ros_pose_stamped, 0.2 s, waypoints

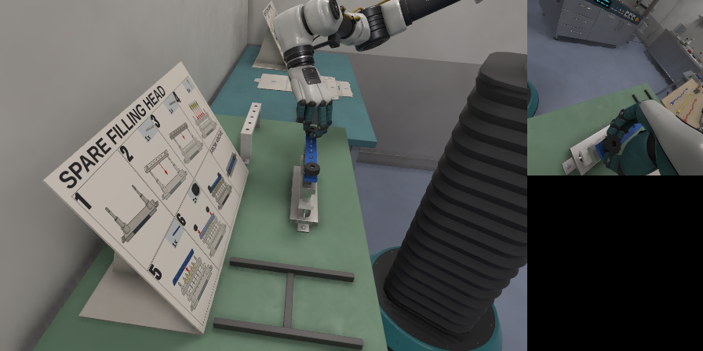R 426 -414 134, 0 0 -100, 46 89 0, 21, tips 13 29 124, 24 65 125, 7 65 125, -10 40 60, -21 40 54. Base. Camera 1023 -122 470, -66 -46 -59, -60 79 6
pose: {position: {x: 0.4256, y: -0.4135, z: 0.1337}, orientation: {x: -0.239, y: -0.971, z: 0.000, w: 0.002}}
gripper: {position: 0.0208}
thumb: {thumb_x: 0.0131, thumb_y: 0.0291, thumb_z: 0.1241}
index: {index_x: 0.0239, index_y: 0.0649, index_z: 0.1249}
middle: {middle_x: 0.0072, middle_y: 0.0649, middle_z: 0.1245}
ring: {ring_x: -0.0100, ring_y: 0.0401, ring_z: 0.0596}
little: {little_x: -0.0214, little_y: 0.0398, little_z: 0.0541}
base: {forward: 0.0000, left: 0.0000, turn_left: 0.000}

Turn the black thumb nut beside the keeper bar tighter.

pose: {position: {x: 0.4261, y: -0.4128, z: 0.1340}, orientation: {x: -0.343, y: -0.939, z: 0.000, w: 0.002}}
gripper: {position: 0.0054}
thumb: {thumb_x: 0.0204, thumb_y: 0.0663, thumb_z: 0.1071}
index: {index_x: 0.0207, index_y: 0.0457, index_z: 0.1178}
middle: {middle_x: 0.0058, middle_y: 0.0471, middle_z: 0.1166}
ring: {ring_x: -0.0101, ring_y: 0.0413, ring_z: 0.0575}
little: {little_x: -0.0211, little_y: 0.0401, little_z: 0.0527}
base: {forward: 0.0000, left: 0.0001, turn_left: 0.000}
